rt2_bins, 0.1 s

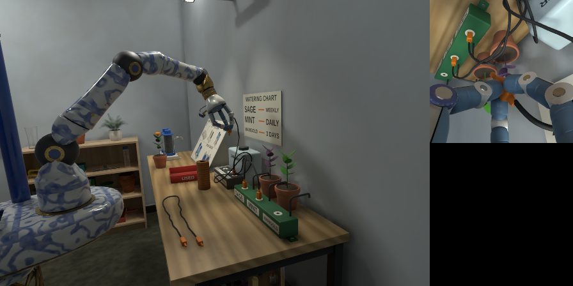R 657 -72 272, 21 -44 -87, 94 -16 30, 6, tips 0 -7 143, 12 4 145, -12 4 145. Base. Camera 37 -853 384, 57 81 -17, 81 -58 -5

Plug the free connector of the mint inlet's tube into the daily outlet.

0 135 143 116 131 118 115 255 128 128 128 127 128 128 128 128 128 128 128 128
